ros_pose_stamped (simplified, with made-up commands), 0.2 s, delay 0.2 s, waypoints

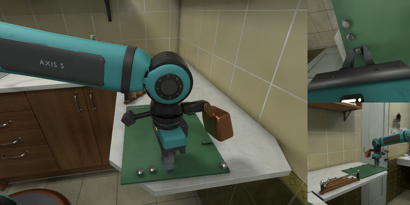R 599 -337 934, 0 0 -100, 31 95 1, 26. Camera 424 -580 1270, 44 75 -49, 85 -52 -3
pose: {position: {x: 0.5989, y: -0.3373, z: 0.9339}, orientation: {x: 0.157, y: 0.988, z: 0.002, w: 0.002}}
gripper: {position: 0.0261}

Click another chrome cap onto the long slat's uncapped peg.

pose: {position: {x: 0.5990, y: -0.3374, z: 0.9340}, orientation: {x: 0.154, y: 0.988, z: 0.001, w: 0.001}}
gripper: {position: 0.0001}
